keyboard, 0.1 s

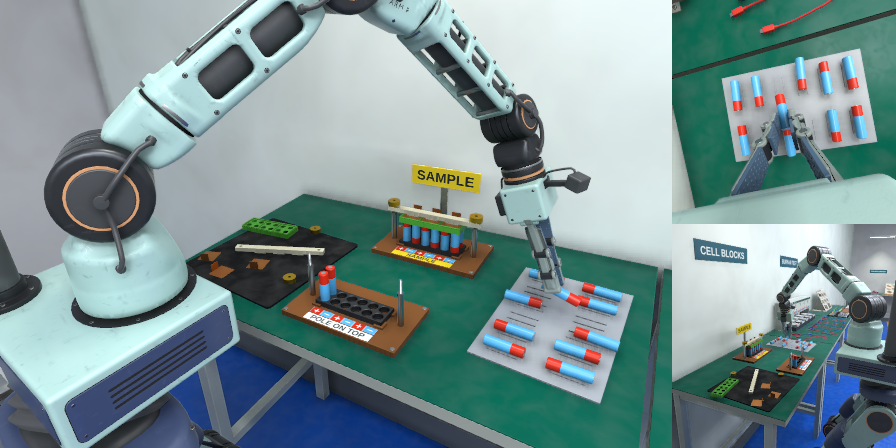R 341 445 665, 29 94 -19, -55 0 -84, 16. Base. Camera 1300, -3 44 90, 100 6 0

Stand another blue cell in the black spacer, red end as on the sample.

> a21 r6 w6 i3 q1 j5 x16
